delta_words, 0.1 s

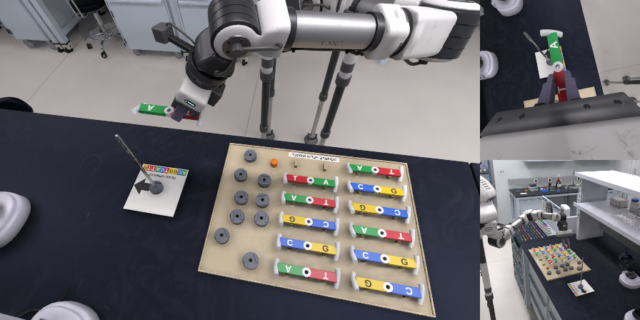R -145 373 361, -56 82 13, 21 -1 98, 19. Base. Camera 668, -5 84 53, 100 6 0

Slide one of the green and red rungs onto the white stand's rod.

R left 51 up 1 near 4 tipaway 0 close 10
